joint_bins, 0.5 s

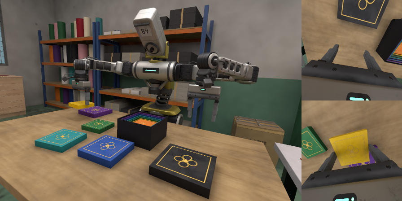R joints 104 69 -105 116 -87 86 -130, 387 -299 905, 1 0 -100, -7 -100 0, 98. L joints 90 82 -82 116 93 -97 34, 360 371 937, 1 0 -100, 0 -100 0, 78. Torso joints 353. Base. Camera 949 459 1097, -87 -46 -19, -48 88 5

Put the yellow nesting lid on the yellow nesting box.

123 58 144 126 140 127 191 219 128 128 128 128 128 129 128 181 129 128 128 128
